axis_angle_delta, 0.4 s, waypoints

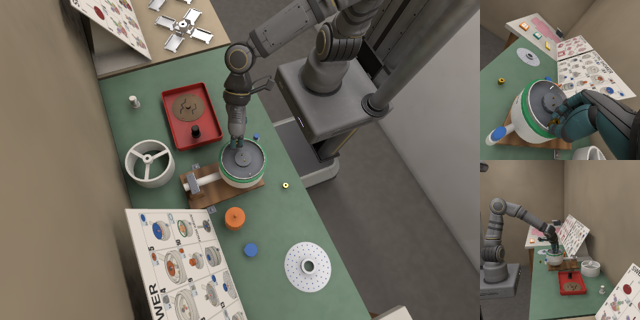R 427 157 142, 2 4 -100, 47 88 5, 7, tips 12 30 104, 20 48 105, 5 50 105. Base. Camera 575 450 804, -19 -33 -92, -93 37 5

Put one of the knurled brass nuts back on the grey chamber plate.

position: 0.0 0.0 -0.1; gripper: 0.5; thumb: 0.0 0.0 0.0; index: 0.0 0.1 0.1; middle: 0.0 0.0 0.0
base: 0.0 0.0 0.0
